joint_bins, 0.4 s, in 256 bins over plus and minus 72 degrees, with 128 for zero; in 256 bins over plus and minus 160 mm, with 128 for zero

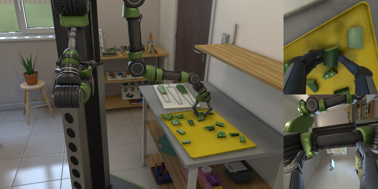R joints 54 -16 127 -2 111 1, 117 -264 1323, -57 81 14, -12 9 -99, 126, tips 0 -75 146, 12 74 147, -12 74 147. L joints 34 -3 86 18 -46 150, 439 432 821, 0 0 -100, 97 23 0, 34, tips 0 26 145, 12 -24 146, -12 -25 146. Torso joints 762. Base. Camera 784 -940 1530, -45 80 -39, 87 49 0

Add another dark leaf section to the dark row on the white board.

128 128 128 128 128 128 255 128 128 128 128 128 128 128 128 128 141 125 140 149 104 89 36 128 128 128 128 128 128 128 128 128 128 128 128 128
